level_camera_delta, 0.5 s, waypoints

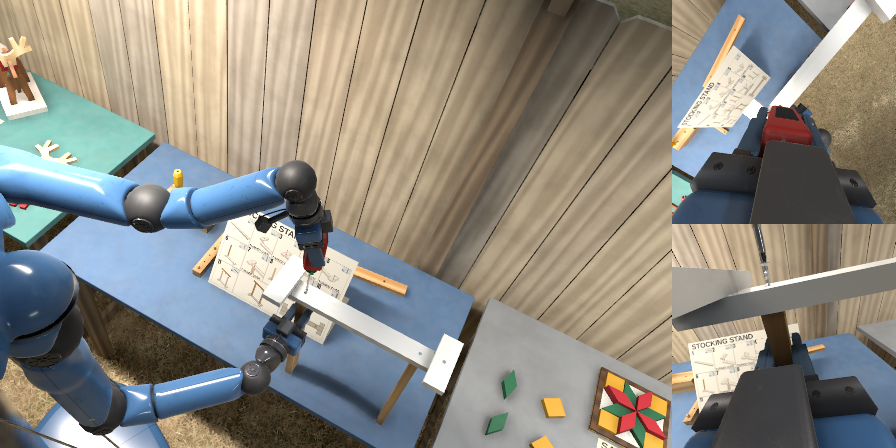R 103 1200 703, 49 0 87, 87 0 -49, 23. L 103 947 691, 29 96 2, 4 0 -100, 46. Base. Camera 1544, 12 77 63, 99 -15 0

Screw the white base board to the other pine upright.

R498500501501499500477 L500499500500500499490 B500499500
